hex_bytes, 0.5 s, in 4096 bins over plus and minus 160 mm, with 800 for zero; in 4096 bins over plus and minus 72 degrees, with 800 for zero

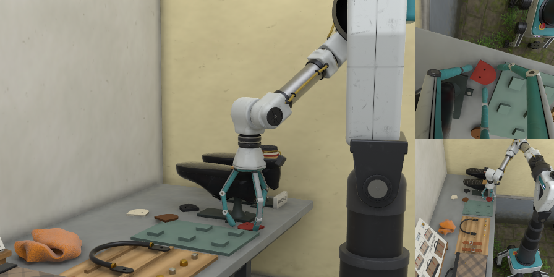R 107 463 1554, 0 100 0, -66 0 -75, 70, tips 0 -41 200, 36 20 199, -36 21 200. Base. Camera 477, 0 15 99, 100 0 0

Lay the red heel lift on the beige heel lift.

7FD806807800800800AD38008768007A27CC7FF85D7CA7FF800800800
